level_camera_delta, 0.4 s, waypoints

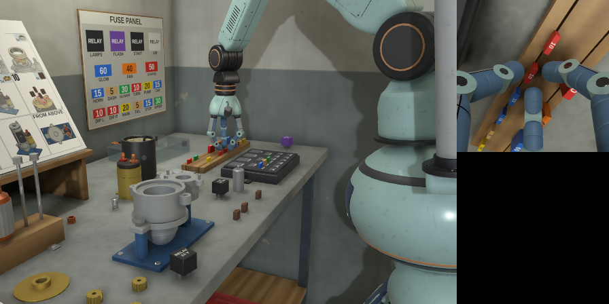R -10 288 1173, -1 100 1, -91 -1 41, 20, tips 0 -18 147, 15 9 146, -15 9 146. Base. Camera 329, 0 26 97, 100 0 0

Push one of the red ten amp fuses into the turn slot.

R500507500500500500494t500505500i496497500m504497500 B500500500
